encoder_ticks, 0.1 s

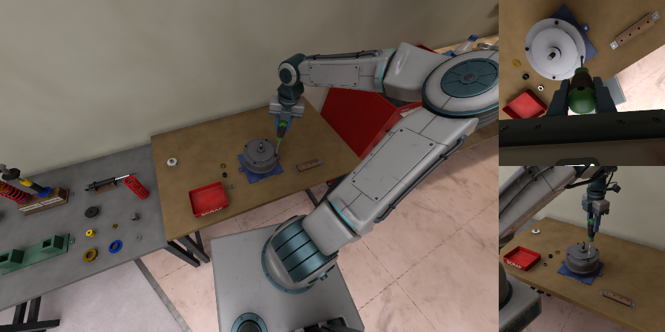R joints 72 45 83 115 -51 66 -126, 487 -100 279, 4 0 -100, -37 -93 -2, 31. Torso joints 596. Base. Head -12 55. Camera -7 134 796, 55 -12 -82, -22 -98 0
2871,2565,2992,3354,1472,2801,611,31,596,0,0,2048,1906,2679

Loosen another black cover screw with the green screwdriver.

2838,2486,2916,3349,1541,2755,903,21,595,0,0,2048,1907,2679
